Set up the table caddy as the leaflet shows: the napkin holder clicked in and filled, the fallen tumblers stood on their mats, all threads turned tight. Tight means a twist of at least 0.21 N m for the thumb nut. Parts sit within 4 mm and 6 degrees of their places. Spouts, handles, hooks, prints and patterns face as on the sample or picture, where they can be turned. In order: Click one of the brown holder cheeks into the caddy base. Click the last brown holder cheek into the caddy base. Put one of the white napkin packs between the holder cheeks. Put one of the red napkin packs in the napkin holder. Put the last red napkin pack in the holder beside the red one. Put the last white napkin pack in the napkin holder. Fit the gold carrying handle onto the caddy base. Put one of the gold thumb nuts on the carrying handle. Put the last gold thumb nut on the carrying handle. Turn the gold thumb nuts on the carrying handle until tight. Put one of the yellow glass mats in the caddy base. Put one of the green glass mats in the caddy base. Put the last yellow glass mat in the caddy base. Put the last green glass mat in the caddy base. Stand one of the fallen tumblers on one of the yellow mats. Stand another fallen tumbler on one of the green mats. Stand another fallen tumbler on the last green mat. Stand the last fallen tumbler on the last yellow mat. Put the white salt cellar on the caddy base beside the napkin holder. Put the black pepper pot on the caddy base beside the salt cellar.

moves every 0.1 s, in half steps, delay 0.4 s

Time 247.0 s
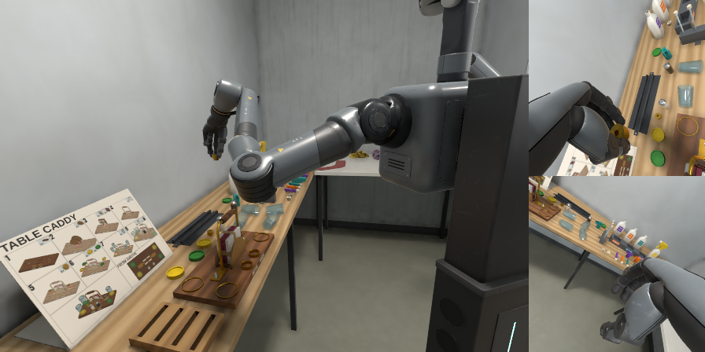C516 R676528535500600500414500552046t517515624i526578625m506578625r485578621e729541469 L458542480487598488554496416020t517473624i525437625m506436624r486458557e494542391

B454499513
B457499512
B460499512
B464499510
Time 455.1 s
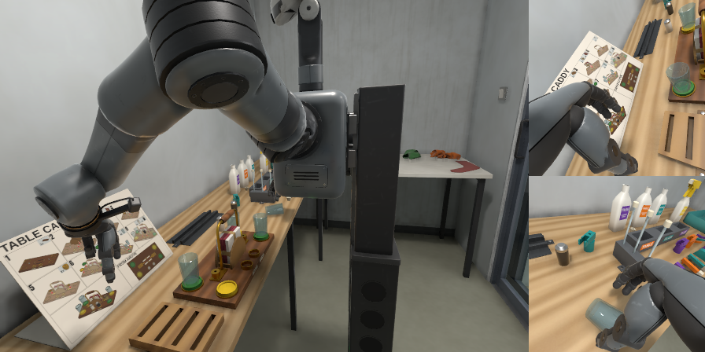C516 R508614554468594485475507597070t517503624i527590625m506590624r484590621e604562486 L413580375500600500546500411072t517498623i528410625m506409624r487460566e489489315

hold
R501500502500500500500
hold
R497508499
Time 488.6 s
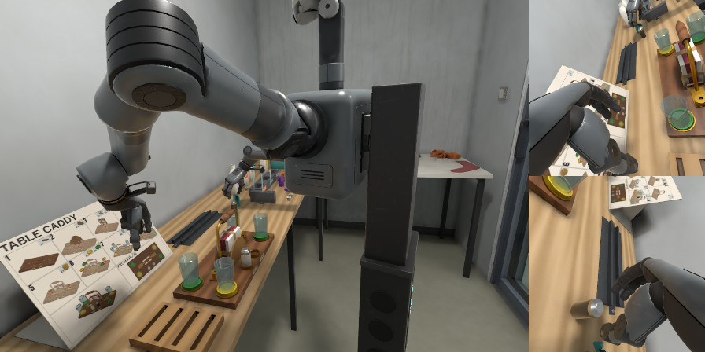C516 R456612568477594525426500433048t516514623i526579624m506579625r487540567e562562536 L415580406500600500522500402072t517498623i528410625m506409624r487460566e473489328

R501528502
R499524498
R500514500
R500504500
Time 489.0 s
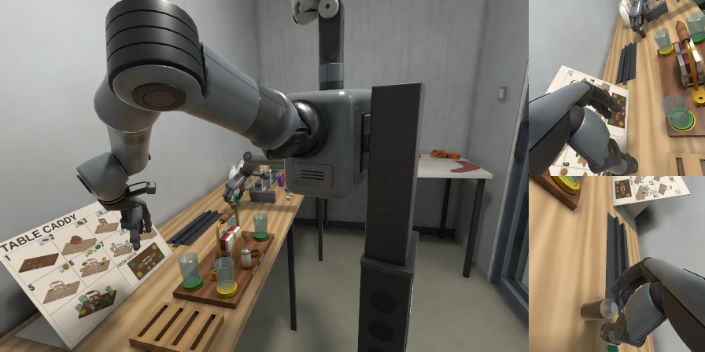C516 R456620567477594525426500433048t516514623i526579624m506579625r487540567e562564534 L415580406500600500522500402072t517498623i528410625m506409624r487460566e473489328

hold
Rt501503500i500497500m500497500
Rt501506500i500495500m500495500
Rm500495500
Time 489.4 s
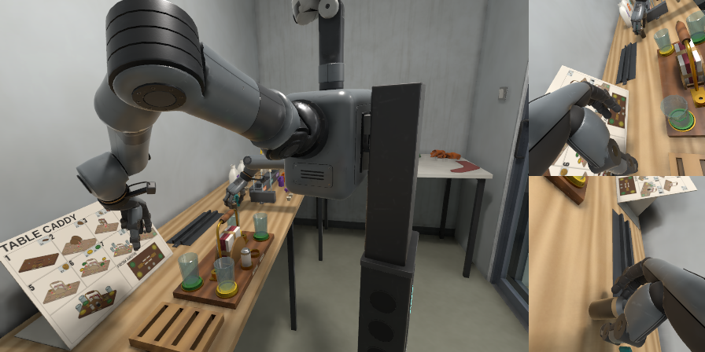C516 R456625568477594525426500433048t516514623i526579624m506579625r487540567e560565533 L415580406500600500522500402072t517498623i528410625m506409624r487460566e473489328

Rt500504500i500495500m500495500
Rt500503500i500495500m500495500
Rt500503500i500496500m500495500
Rt500503500i500496500m500494500
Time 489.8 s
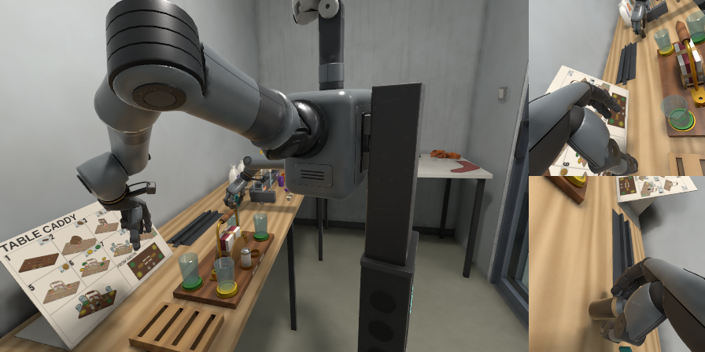C516 R456625568477594525425500433041t517518623i526575625m506575625r487540567e560565533 L415580406500600500522500402072t517498623i528410625m506409624r487460566e473489328

Rt500504500i500496500m500494500
R501500502t500504500i500496500m500494500
Rt500499500i500496500m500500499
Rt500501500i500499500m500498499
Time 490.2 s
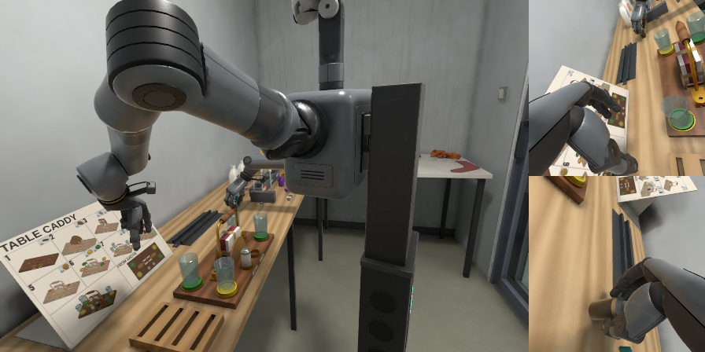C516 R456625568477594525425500433031t517522623i526570624m506569625r487540567e560565533 L415580406500600500522500402072t517498623i528410625m506409624r487460566e473489328

Rt500506499i500499500m500496499r500500499
Rt500511498i500498499m500494499r500500497
Rt500509498m500496498
Ri500496499m500494498r500500497
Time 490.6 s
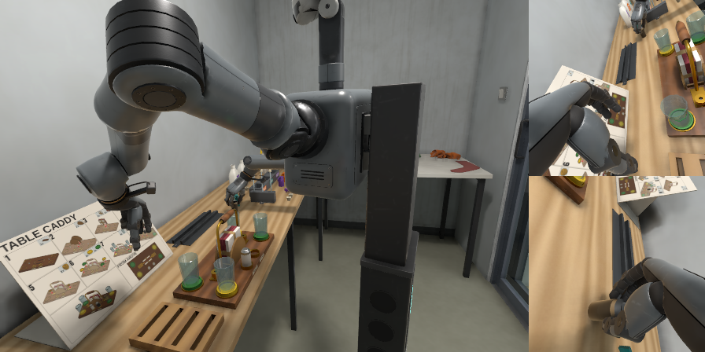C516 R456625568477594525426500433028t517522624i525566625m506566625r487540567e560565533 L415580406500600500522500402072t517498623i528410625m506409624r487460566e473489328

Rr500500497
Rr500500497
R499500498r500500497
hold
Rr500501497
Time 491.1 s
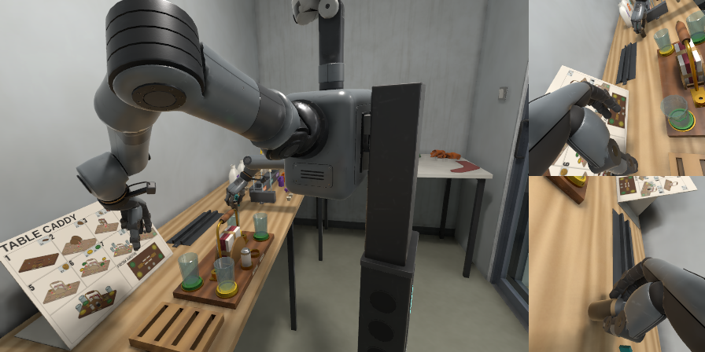C516 R457625568477594525425500433025t517524623i525567624m506566625r487540564e560565533 L415580406500600500522500402072t517498623i528410625m506409624r487460566e473489328

hold
R500490500
R500472500r500501499
R503452493501496502500
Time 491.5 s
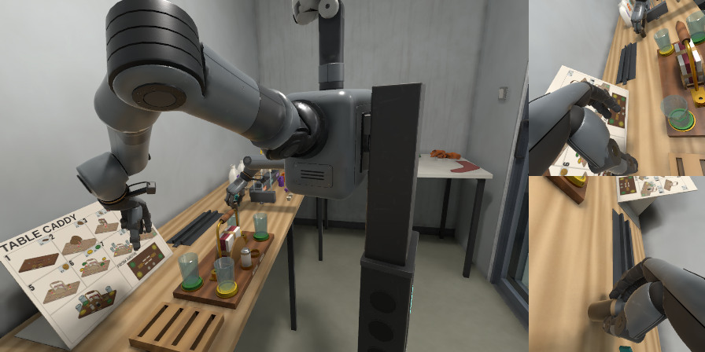C516 R456625568477594525425500433025t517524623i525566624m506565625r487540560e560565533 L415580406500600500522500402072t517498623i528410625m506409624r487460566e473489328

R506436481500490500500
R514426464500482500500t501510498r500501499
R520424445500476500500t501511498i500496499m500494498
R525430430500472500500
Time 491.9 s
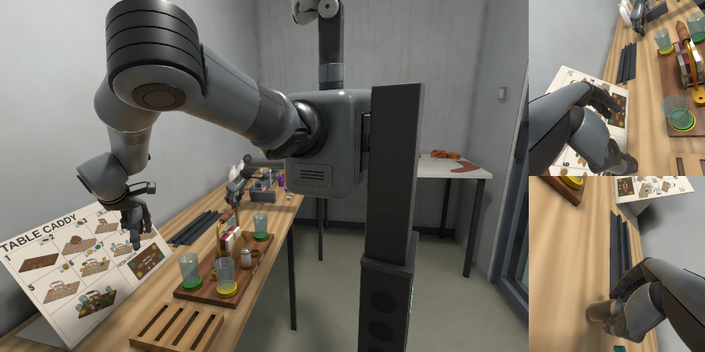C516 R456621568477594525426500433025t517524623i525566624m506565625r487542558e561565533 L415580406500600500522500402072t517498623i528410625m506409624r487460566e473489328

R529436422499470498500t501511498m500493498
R531446414499468498500
R531454411500468500500
R532460408498466501500
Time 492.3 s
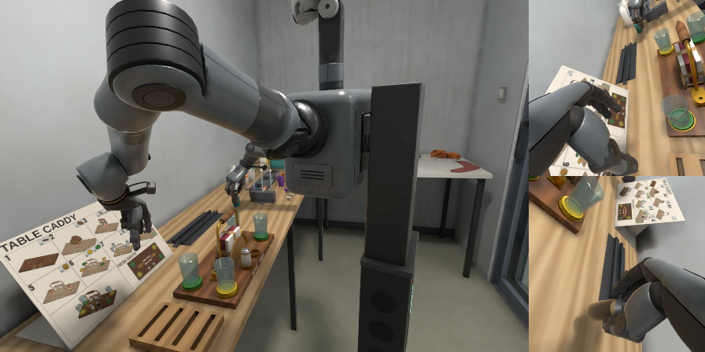C516 R459606558473594522436500423025t517524623i525566624m506565625r486543557e567562536 L415580406500600500522500402072t517498623i528410625m506409624r487460566e473489328

R532464405497466499500
R533470403499468498500
R531476401499468498500
R531482401499466498500
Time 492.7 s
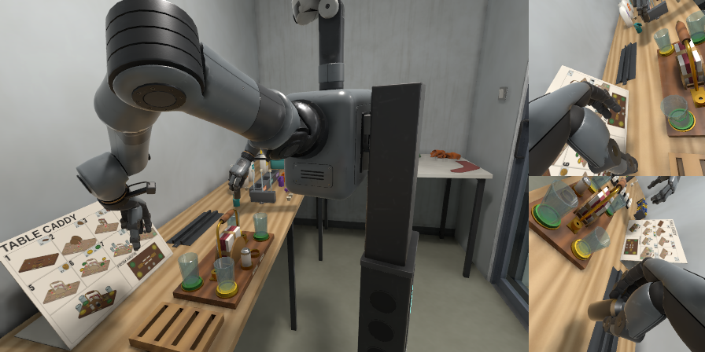C516 R465595540469594517455501411025t517524623i525566624m506565625r486543557e573560537 L415580406500600500522500402072t517498623i528410625m506409624r487460566e473489328

R530486399499466498500
R530490399498468501500
R532494398498468501500
R530502399499468498500
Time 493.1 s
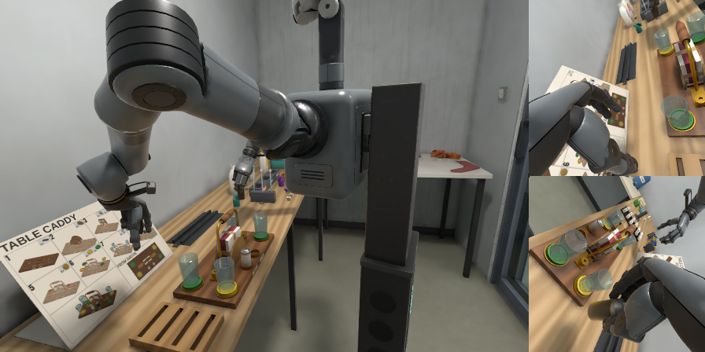C516 R472588519466594508478501403025t517524623i525566624m506565625r486543557e577559537 L415580406500600500522500402072t517498623i528410625m506409624r487460566e473489328

R529508400499468498500
R529516400500468500500
R527526401498468501500
R522540408498470501500
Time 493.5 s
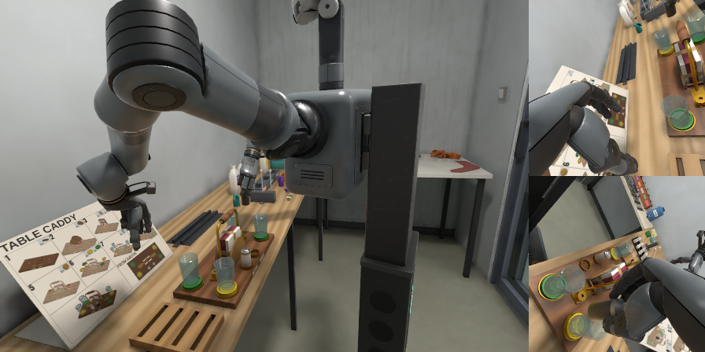C516 R479587497465594500502501400025t517524623i525566624m506565625r486543557e576561536 L415580406500600500522500402072t517498623i528410625m506409624r487460566e473489328

R516554417499470498500
R507568429499472498500
R499578445500476500500
R495574465500484500500
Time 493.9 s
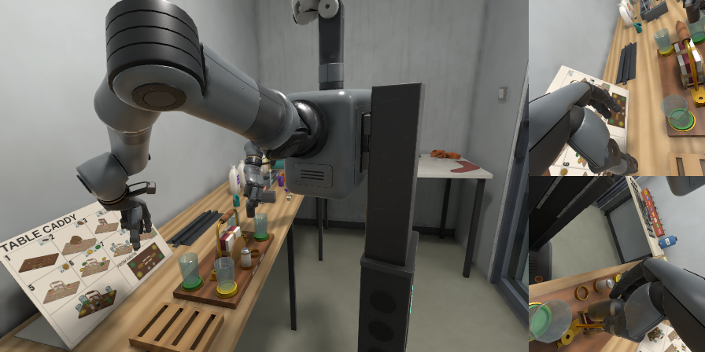C516 R484592475466594492525501403025t517524623i525566624m506565625r486543557e571564534 L415580406500600500522500402072t517498623i528410625m506409624r487460566e473489328

R497558485498492501500
R501536497
hold
hold
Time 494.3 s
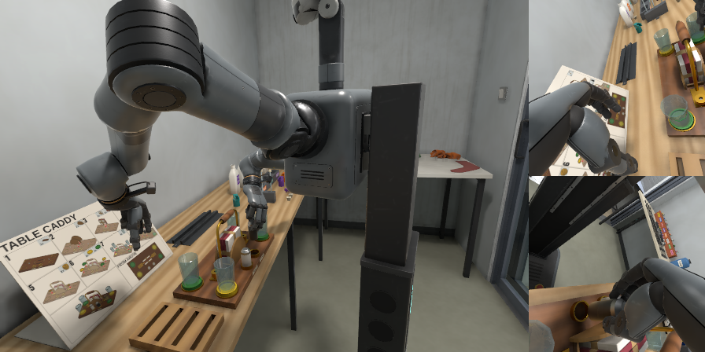C516 R485607461469594486543501410025t517524623i525566624m506565625r486543557e565570529 L415580406500600500522500402072t517498623i528410625m506409624r487460566e473489328

hold
hold
R499510498503500501500
R499520496506500501500
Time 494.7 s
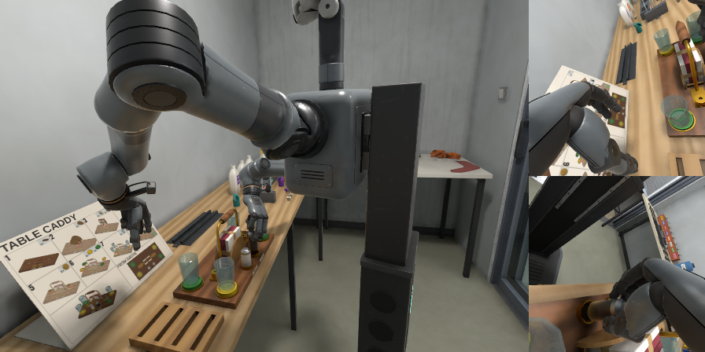C516 R485613460469594485545500411025t517524623i525566624m506565625r486543557e564572527 L415580406500600500522500402072t517498623i528410625m506409624r487460566e473489328

R499520496506500501500
R501516497
R502516499e504508492
R501516502
R501510502
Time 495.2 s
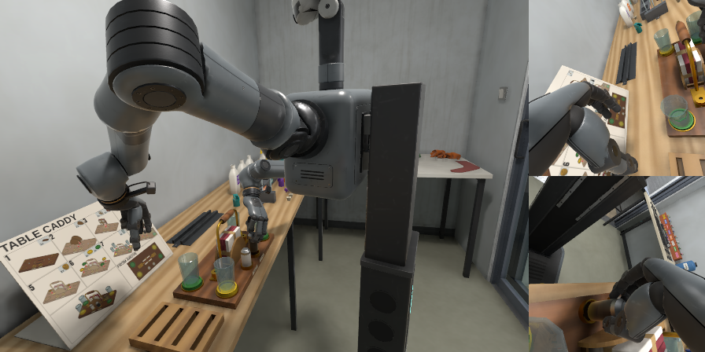C516 R485616460469594486545502411025t517524623i525566624m506565625r486543557e564572526 L415580406500600500522500402072t517498623i528410625m506409624r487460566e473489328

hold
hold
Rt500508498i500497499m500495498
Rt500503500i500499500m500498500
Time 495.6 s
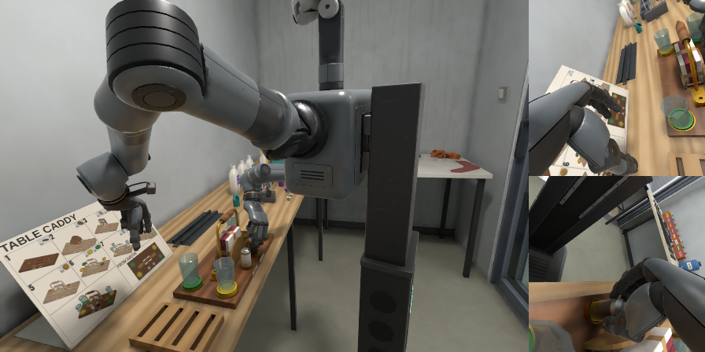C516 R485619460469594488545503411025t517524623i525566624m506565625r486543557e564573525 L415580406500600500522500402072t517498623i528410625m506409624r487460566e473490328

Rt500499500i500501500m500501500
Rt500499500i500501500m500501500
Rt500498500i500502500m500502500
Rt500498500i500503500m500502500
Rt500495500i501506500m500507499r500499502
Rt500494500i501508500m500510499r500499505
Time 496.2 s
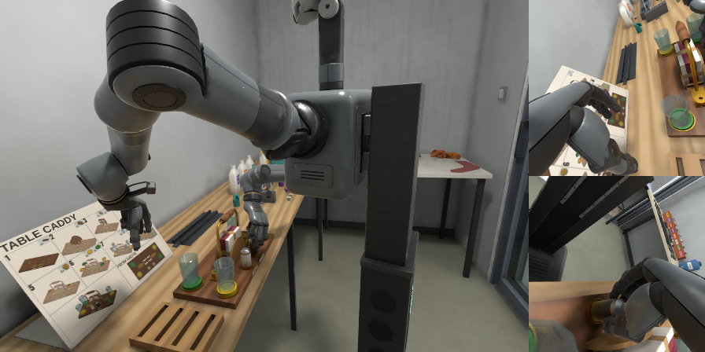C516 R485620460469594488545503411027t517523624i525567625m506566626r486543557e565573525 L415580406500600500522500402072t517498623i528410625m506409624r487460566e473490328

R500500500t500496500r500498506
Rm500504500r500498506
Rr500499505
hold
